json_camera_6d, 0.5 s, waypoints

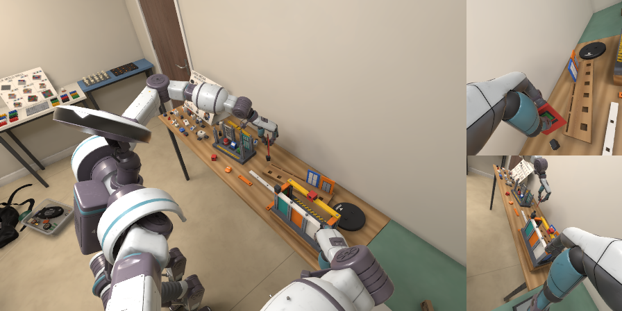R 259 305 694, 11 72 68, 13 -69 71, 119, tips 21 -14 152, 30 130 154, 6 130 154. L 191 -72 1308, 15 71 69, -99 8 13, 1, tips 22 -45 153, 30 -67 154, 6 -67 155. Camera 1065, -11 -72 -68
{"right": {"position": [0.259, 0.305, 0.694], "rotation": [-0.986, -0.008, 0.167, 0.126, -0.693, 0.710], "gripper": 0.119, "thumb": [0.021, -0.014, 0.152], "index": [0.030, 0.130, 0.154], "middle": [0.006, 0.130, 0.154]}, "left": {"position": [0.191, -0.072, 1.308], "rotation": [-0.037, 0.700, -0.714, -0.988, 0.083, 0.133], "gripper": 0.001, "thumb": [0.022, -0.045, 0.153], "index": [0.030, -0.067, 0.154], "middle": [0.006, -0.067, 0.155]}}

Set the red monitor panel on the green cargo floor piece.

{"right": {"position": [0.259, 0.304, 0.694], "rotation": [-0.986, -0.008, 0.168, 0.126, -0.692, 0.711], "gripper": 0.119, "thumb": [0.021, -0.014, 0.152], "index": [0.030, 0.130, 0.154], "middle": [0.006, 0.130, 0.155]}, "left": {"position": [0.089, -0.152, 1.339], "rotation": [-0.570, 0.613, -0.547, -0.808, -0.301, 0.506], "gripper": 0.000, "thumb": [0.023, -0.055, 0.150], "index": [0.030, -0.061, 0.152], "middle": [0.006, -0.063, 0.153]}}
